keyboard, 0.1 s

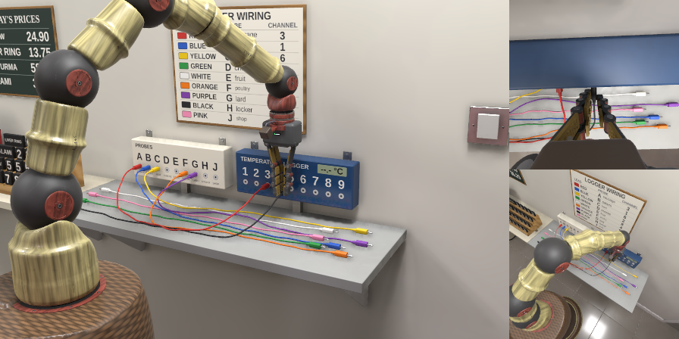R 63 453 1394, 0 100 2, 87 1 -50, 11. Base. Camera 549, -1 28 96, 100 3 0

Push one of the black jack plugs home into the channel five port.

> d1 w2 x11
